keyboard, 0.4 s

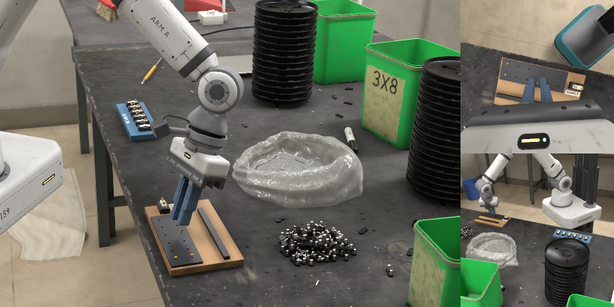R -65 573 997, -27 95 -18, -57 -1 82, 12. Camera 1385, 1 42 91, 100 -3 0

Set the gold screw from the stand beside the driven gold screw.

> f6
